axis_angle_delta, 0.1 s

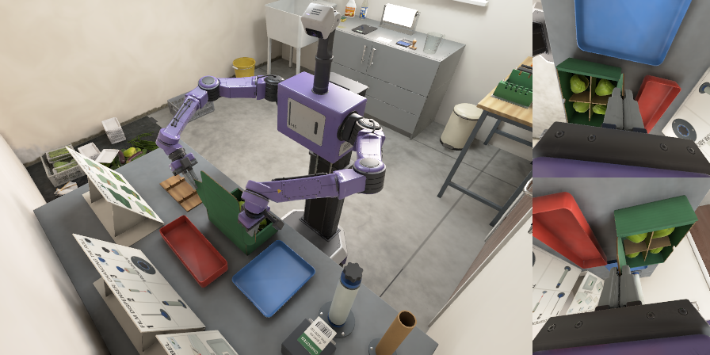R 601 -138 182, -1 71 -71, -100 -1 0, 6. L 595 190 203, 0 -17 -98, 100 3 0, 6. Base. Camera 986 694 1066, -48 -53 -70, -73 68 -1

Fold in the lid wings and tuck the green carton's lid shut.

right position: -1.0 0.1 0.0; rotation: -0.03 0.04 -1.00 10.0; gripper: 0.0
left position: -0.8 -0.1 0.0; rotation: 0.04 0.03 1.00 10.0; gripper: 0.0
base: 0.0 0.0 0.0
